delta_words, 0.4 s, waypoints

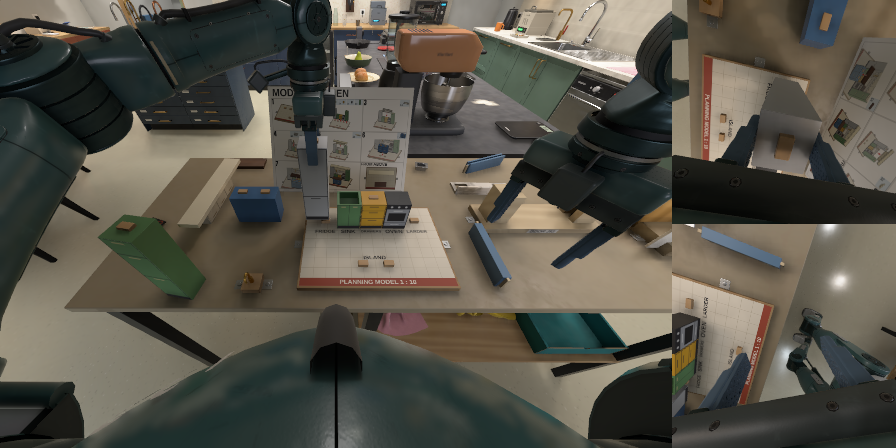R 264 235 200, 0 100 1, 51 1 -86, 82. L -47 240 432, -1 100 0, 0 0 100, 52. Base. Head 0 47. Camera 466, 0 73 68, 100 0 0

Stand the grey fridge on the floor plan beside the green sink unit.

R left 1 tipaway 0 L left 1 down 5 tipaway 0 close 10 B501500500 E498500
